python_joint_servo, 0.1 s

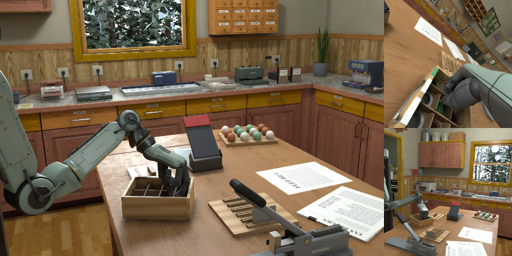R joints -75 7 108 -38 -93 44, 324 433 55, 12 -10 -99, 94 32 9, 0, tips 19 47 149, 30 64 150, 8 66 150, -13 52 67. Torso joints 708. Base. Camera 865 -515 574, -43 86 -27, 90 44 -2
arm.servo_j([-1.310, 0.120, 1.891, -0.663, -1.630, 0.776])
arm.gripper.move(0.000)
arm.move_thumb(0.019, 0.047, 0.149)
arm.move_index(0.030, 0.064, 0.150)
arm.move_middle(0.008, 0.066, 0.150)
arm.move_ring(-0.013, 0.052, 0.067)
torso.move(0.708)
base.move(0.000, 0.000, 0.000)

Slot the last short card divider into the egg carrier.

arm.servo_j([-1.312, 0.117, 1.894, -0.663, -1.630, 0.778])
arm.move_thumb(0.020, 0.051, 0.148)
arm.move_index(0.030, 0.061, 0.149)
arm.move_middle(0.008, 0.064, 0.149)
